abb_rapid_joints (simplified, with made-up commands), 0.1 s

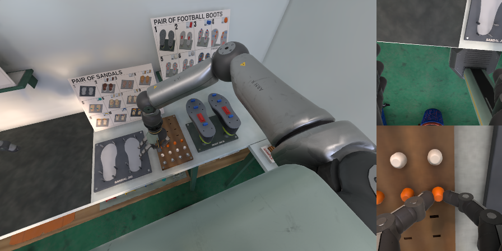R joints 93 9 -118 91 -61 2 82, 499 -12 24, 0 3 -100, 1 100 3, 8, tips 0 -15 144, 23 98 133, 0 11 145, -23 98 133. L joints -15 133 16 109 -70 37 -142, 454 425 332, 0 0 -100, 0 -100 0, 126, tips 0 76 145, 23 -74 147, 0 -74 147, -23 -74 147. Torso joints 762. Base. Head -21 53. Camera 125 -24 662, 56 -22 -80, -36 -93 0
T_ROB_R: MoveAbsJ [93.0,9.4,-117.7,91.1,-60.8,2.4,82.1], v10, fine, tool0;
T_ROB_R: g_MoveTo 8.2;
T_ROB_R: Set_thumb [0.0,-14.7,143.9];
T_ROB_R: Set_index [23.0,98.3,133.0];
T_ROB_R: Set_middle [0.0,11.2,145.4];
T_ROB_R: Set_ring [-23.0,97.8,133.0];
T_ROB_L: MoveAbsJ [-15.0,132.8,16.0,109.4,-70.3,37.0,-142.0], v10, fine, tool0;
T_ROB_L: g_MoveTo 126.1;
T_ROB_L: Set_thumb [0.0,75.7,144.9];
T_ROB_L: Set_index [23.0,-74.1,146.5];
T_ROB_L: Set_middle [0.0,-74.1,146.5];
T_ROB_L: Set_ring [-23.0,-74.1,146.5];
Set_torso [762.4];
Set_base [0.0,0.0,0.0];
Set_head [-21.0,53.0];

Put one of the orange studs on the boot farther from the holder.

T_ROB_R: MoveAbsJ [96.2,10.6,-115.2,93.8,-63.5,4.4,83.4], v150, fine, tool0;
T_ROB_R: g_MoveTo 0.0;
T_ROB_R: Set_thumb [0.0,0.9,137.1];
T_ROB_R: Set_index [23.0,92.3,138.0];
T_ROB_R: Set_middle [0.0,-12.3,133.6];
T_ROB_R: Set_ring [-23.0,91.8,138.0];
T_ROB_L: MoveAbsJ [-14.8,132.8,16.0,109.5,-70.4,37.0,-142.0], v10, fine, tool0;
Set_base [0.3,0.1,0.0];
